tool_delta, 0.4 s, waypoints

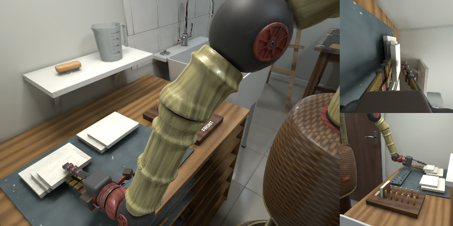R -296 501 418, -79 21 57, -17 -98 12, 30. Base. Camera 1310, 0 56 83, 100 1 0

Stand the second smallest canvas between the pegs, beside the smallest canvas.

R500510497500500500500
